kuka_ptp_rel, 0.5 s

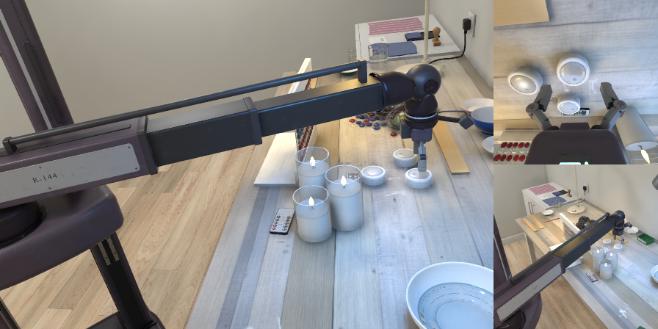R joints -66 197 240 0 -90 21, 420 838 60, 0 0 -100, 70 -71 0, 70. Torso joints 515. Camera 968 100 600, -77 41 -48, 54 82 -17

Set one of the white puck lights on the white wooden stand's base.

PTP_REL {A1 -0.16, A2 1.3, A3 1.2, A4 0.03, A5 -0.01, A6 0.17}
